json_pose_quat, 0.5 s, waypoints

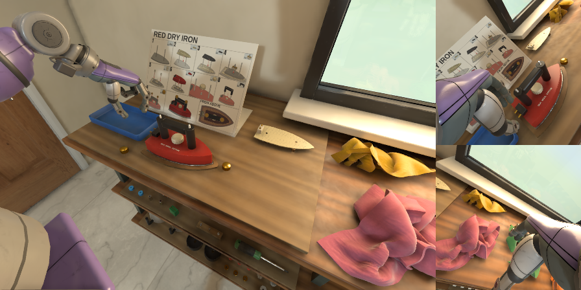R 462 -202 218, 0 0 -100, 100 0 0, 96, tips 15 -12 123, 21 106 124, 4 106 125, -13 107 122. L 364 516 170, 0 1 -100, -99 14 0, 34, tips 15 -22 125, 23 -71 125, 7 -72 126, -10 -40 66. Base. Head 41 43. Camera 175 54 458, 55 48 -68, 65 -76 0
{"right": {"position": [0.462, -0.202, 0.218], "rotation": [0.000, -0.707, -0.707, 0.000], "gripper": 0.096, "thumb": [0.015, -0.012, 0.123], "index": [0.021, 0.106, 0.124], "middle": [0.004, 0.106, 0.125], "ring": [-0.013, 0.107, 0.122]}, "left": {"position": [0.364, 0.516, 0.170], "rotation": [0.002, -0.656, 0.755, 0.004], "gripper": 0.034, "thumb": [0.015, -0.022, 0.125], "index": [0.023, -0.071, 0.125], "middle": [0.007, -0.072, 0.126], "ring": [-0.010, -0.040, 0.066]}, "base": [0.000, 0.000, 0.000], "head": [0.713, 0.751]}

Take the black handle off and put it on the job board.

{"right": {"position": [0.461, -0.202, 0.218]}, "left": {"position": [0.428, 0.440, 0.169], "rotation": [0.002, -0.775, 0.632, -0.002], "thumb": [0.015, -0.021, 0.125], "index": [0.023, -0.071, 0.126], "ring": [-0.010, -0.041, 0.065]}, "head": [0.712, 0.751]}
